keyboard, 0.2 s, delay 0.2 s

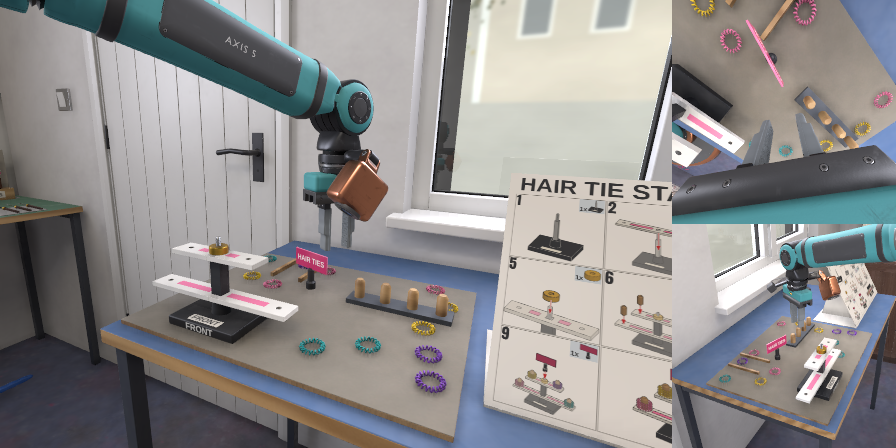R 6 171 589, 0 100 0, 85 0 52, 33. Camera 1059, 1 23 97, 100 -3 0

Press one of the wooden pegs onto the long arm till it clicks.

> d7 f10 w2
